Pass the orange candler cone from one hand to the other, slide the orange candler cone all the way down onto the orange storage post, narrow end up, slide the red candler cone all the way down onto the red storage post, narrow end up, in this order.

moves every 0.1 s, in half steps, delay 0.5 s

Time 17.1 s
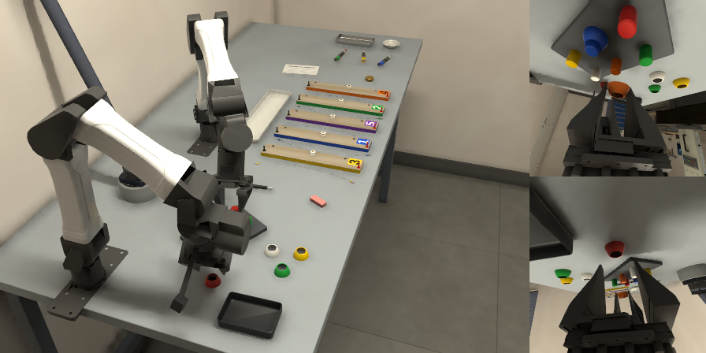C535 R467693441515583554402506518051 L473684469490582444599506491034

R506528500 L480544495
R504526499 L484536496
R501524499
R499524501
R497522500
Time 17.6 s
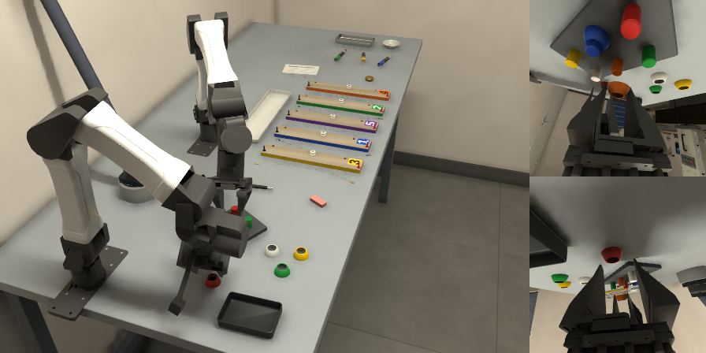C535 R466697442515583554402506518051 L472686468489581442599509493034

R497522500
R497524500
R497524500
hold
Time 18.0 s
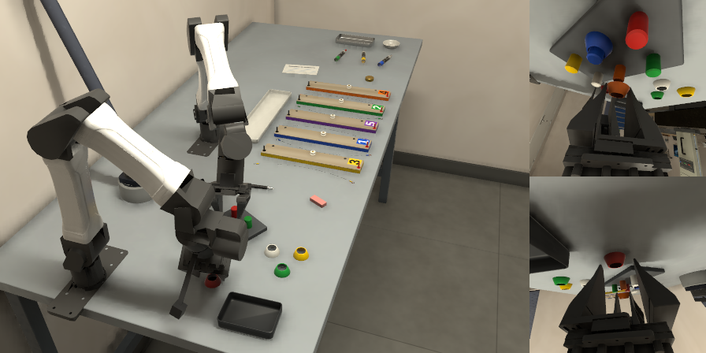C535 R467699442517583553402509518051 L471688467488581442599510494034

hold
hold
hold
hold
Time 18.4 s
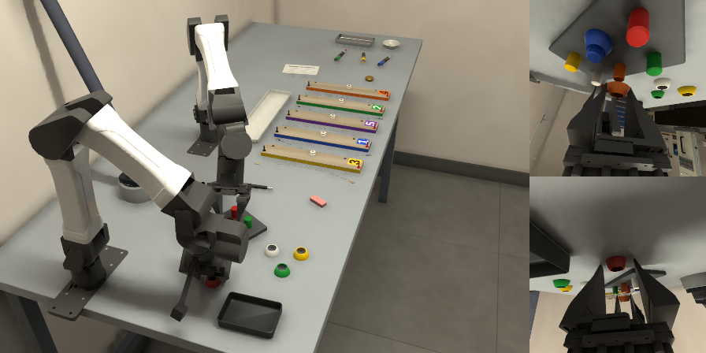C535 R467700442518583553402509518051 L471688467488580442599510494034

R496522499499500504479 L485528513509502505500
L482532519513502507500
L482534513510502507500
L483536506506502506500
L483540503
R492522500500500506495 L484544502
L486544500
L489542500
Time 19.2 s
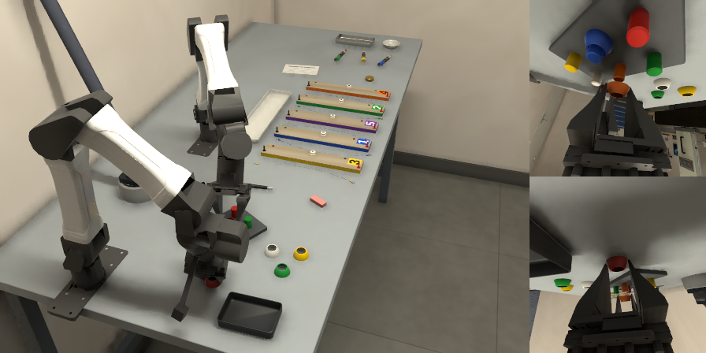C535 R468700441518583553402510518033 L471688467488581442599510494034

L489540500
L490538499
L490536499
L492532500
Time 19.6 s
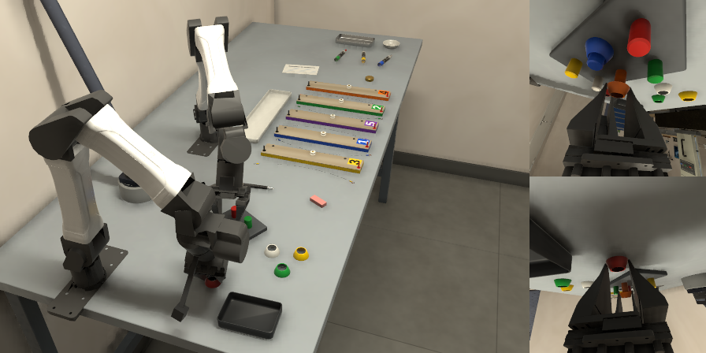C535 R468700441518583553402510518033 L470691468487581443599511494034

hold
hold
hold
L490522502
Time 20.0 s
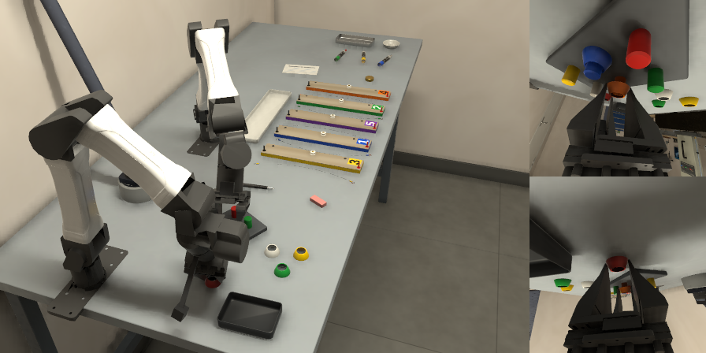C535 R468700441518583553402510518033 L470694468487581443599511494034

hold
L490520502501500504518
L490512502
L489504503503500506500
L489498503
L490488502
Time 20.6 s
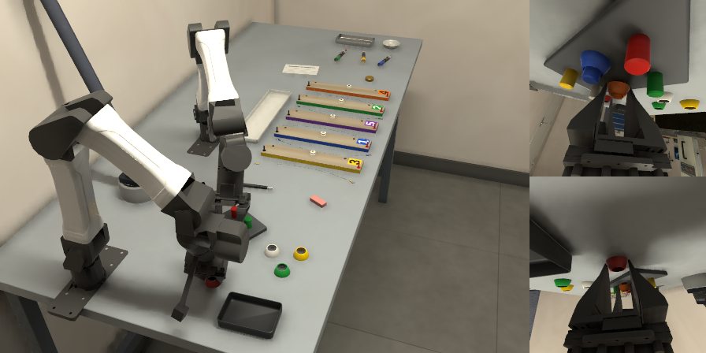C535 R468700441518583553402510518033 L470695468487581443599511494034

L490454496500500503500
R493514502 L496416493496498501500
R500474500499500501500 L520388502493490499500
R507430501496502499500 L551374522493476496500
R514406514487518507500 L589388558497460494500
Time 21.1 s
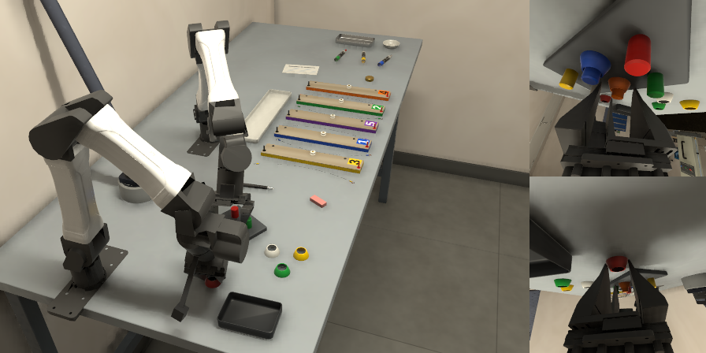C535 R468700441518583553402510518033 L470695468487581443599511494052

R525392532479536513500 L625414587500446494500
R534404563473562516500 L651440603500434492500
R531432588476588516500 L654458611498430493500
R528454613485610510500 L637472620500432494500
